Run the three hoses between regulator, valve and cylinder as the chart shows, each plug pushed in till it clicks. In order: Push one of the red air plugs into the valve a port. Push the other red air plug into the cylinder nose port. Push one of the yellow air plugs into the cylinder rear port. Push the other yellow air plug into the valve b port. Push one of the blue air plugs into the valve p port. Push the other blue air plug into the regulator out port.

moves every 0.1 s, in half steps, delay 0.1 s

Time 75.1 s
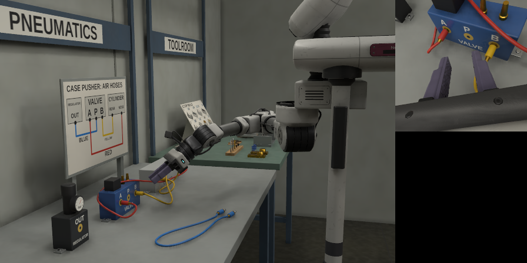C508 R461592600426560469461500592031e567550683

R520492483500460500500
R520492483500458500500e513416490
R519490484500460500500e509442492
R520490486500462500500e509506502
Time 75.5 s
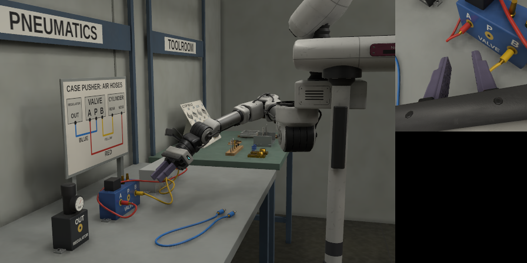C508 R465590597438560449436500577031e570535681

R520490486500460500500
R521490484500458500500
R523490483500458500500
R524492484503458500500
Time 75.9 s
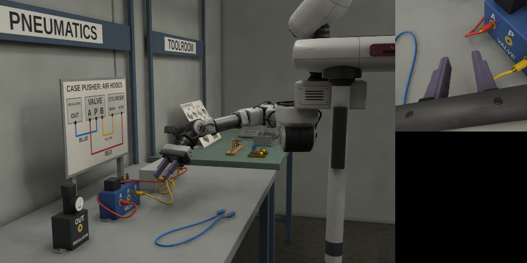C508 R469588593455560433417500556031e570550683

R523492485503460500500
R522492487500460500500
R523492485500460500500
R525492487500460500500
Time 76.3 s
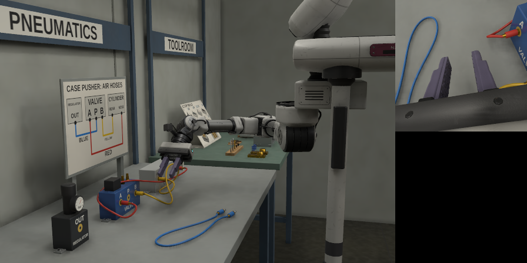C508 R474586591476560424405500530031e564560682

R523490488502460501500
R523492488503460500500
R523492488501460498500
R525492490501460498500
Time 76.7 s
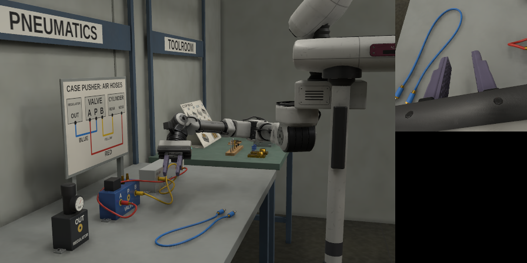C508 R479584588499560420400500502031e556563680

R523494491500460500500
R523496491500460500500
R523498491500460500500
R523500491502460501500
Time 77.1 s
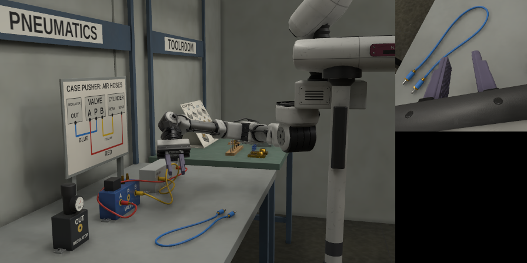C508 R484583586521560423404500473031e547564677

R523502491502460501500
R522502493503460500500e457490482
R522504493501460498500e456476481
R524506494500460500500e459480480
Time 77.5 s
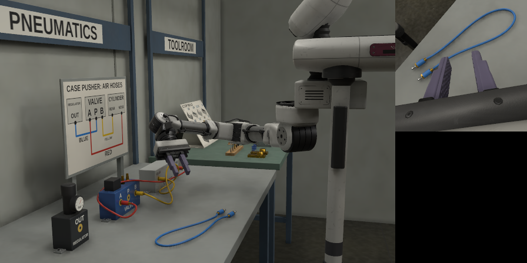C508 R489583585542561433415500447031e538562673

R522510495500460500500e459492478
R522510495502460501500
R521510494502460501500
R521510494500460500500
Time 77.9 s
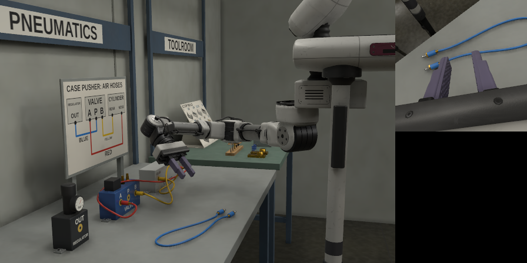C508 R493585584559561447434499425031e529561668

R520510496500460500500e460488473
R521510497502460501500e462462473
R521510497502460501500e462442473
R520508496502460501500e464430469
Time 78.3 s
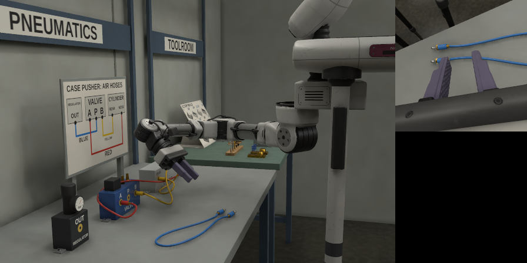C508 R497587583571562466458499409031e522555663

R518512497500460500500e465438467
R517508499500460500500e467436464
R517508499502460501500e469434460
R518512497502460501500e469436453
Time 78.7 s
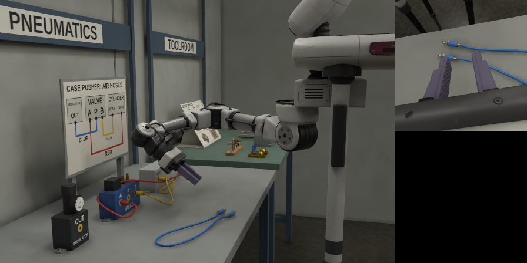C508 R501589582578562488485500401031e515542655

R515510497500460500500e472446455
R515510497500460500500e473468458
R514510499500460503500e476468458
R513510498500460503500e477470456
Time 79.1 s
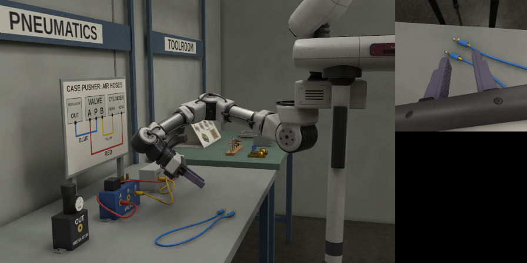C508 R504591582578562511514500401031e509533646

R514508496500460500500e477484462
R514508496500460500500e478500468
R513510498500460500500e478504468
R513510498499460502500e481486460
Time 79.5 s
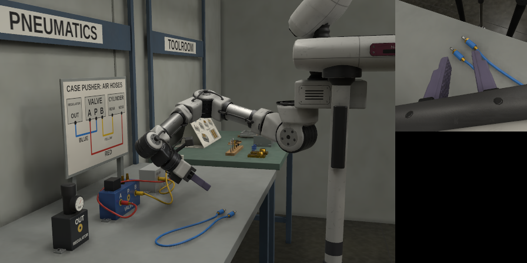C508 R507593581571562532542499409031e504531639

R511510496499460502500e484472454
R511510496500460503500e486478459
R511508496502460501500e485492466
R511510496500460500500
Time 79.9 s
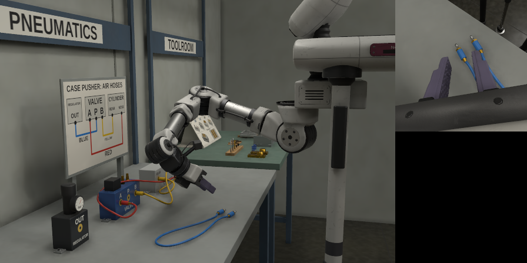C508 R509595580559563551566500425031e501528631

R511512496500462500500
R513516500499464502500
R513520509499476502500
R514522515500488500500
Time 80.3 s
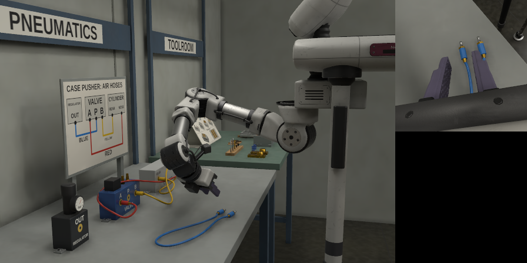C508 R512598581544563563582500443031e499530627

R508516512
hold
hold
hold
R505508507
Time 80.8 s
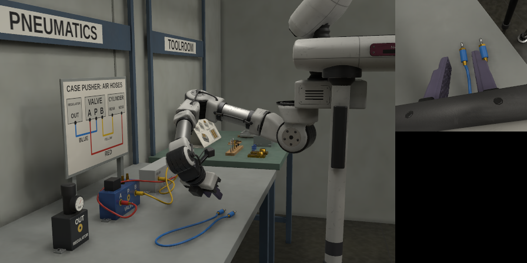C508 R513600582544563564583500444031e499531627

R510520516
R519534530e507502516
R524544536500502500500e511482512
R519542533e509484508
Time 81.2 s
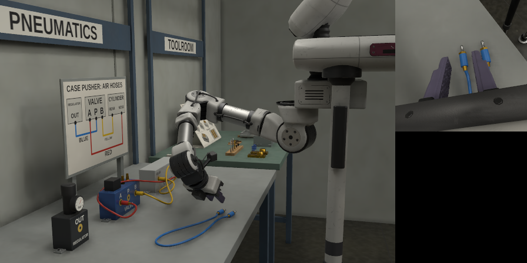C508 R516606587544563564583500444031e500530630

R511534520e503500508
R506530511e498514506
R505528504
R502524501
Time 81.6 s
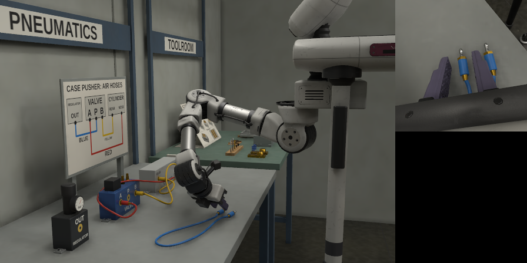C508 R518613591544563564582500443031e500532631

R500520500
R500514500
hold
hold
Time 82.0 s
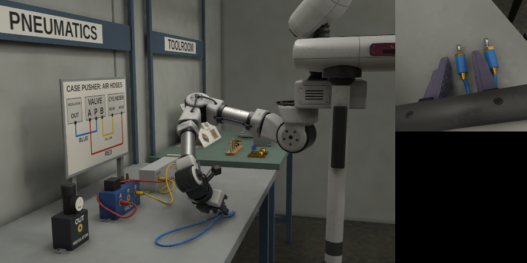C508 R518616591544563564582500443031e499534630

hold
R500500500500500500469
hold
hold
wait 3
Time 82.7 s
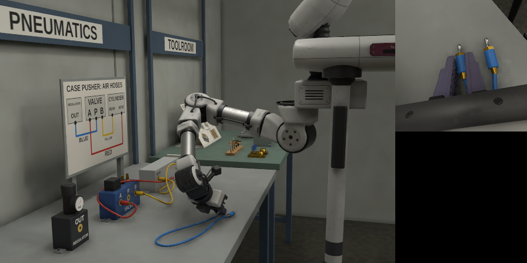C508 R518616591544563564582500443013e499534630

R498490499
R500476500
R499460502500504500500
R499450502500508500500
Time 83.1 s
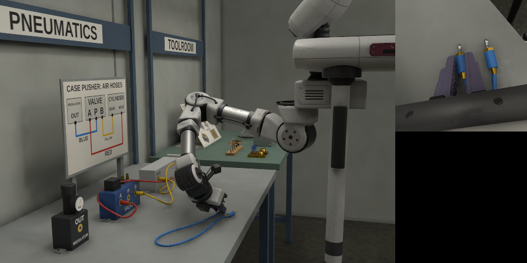C508 R518613591544563564582500443013e501531632

R496454499500516500500
R494468498500526500500e518476518
R490482497501534498500e516486521
R490490497501538498500e515498526
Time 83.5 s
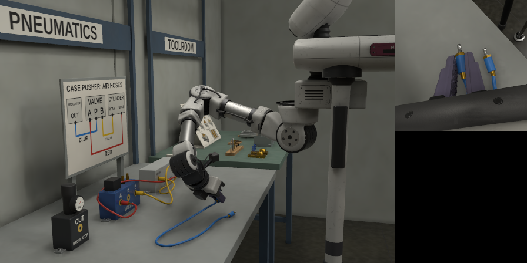C508 R517605590553563557573500432013e504526635

R488494495500540500500e515500526
R488496495500540500500e516500527
R488496495500540500500e516500524
R488496495498542499500e518502526
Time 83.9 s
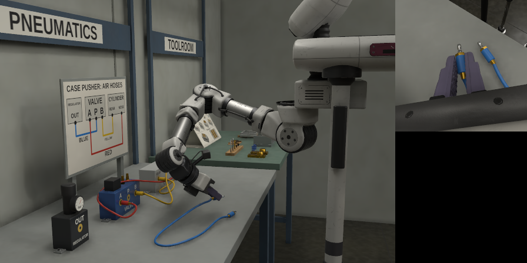C508 R515603589567563540551500414013e507527641

R487496494500542500500
R487496494500540500500
R487496494500540500500
R484496494498540499500
